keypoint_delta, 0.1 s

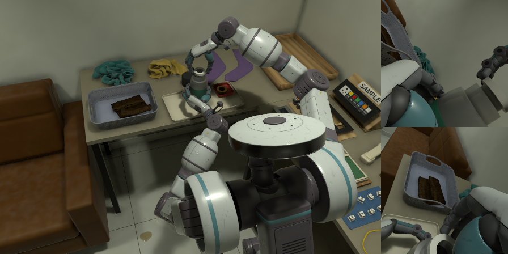R 64 863 1192, 0 100 0, -100 0 7, 55, tips 21 20 153, 30 95 155, 5 95 155. L 62 971 1181, 13 0 99, 99 2 -13, 78, tips 26 -10 154, 31 -109 155, 6 -108 154. Base. Camera 1890, 1 73 68, 100 -2 0

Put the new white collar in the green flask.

R504480512515501497484501504t500492500i500509500m501509500 L500506501485501503514504499t500450489i498532496m500518497 B500500500
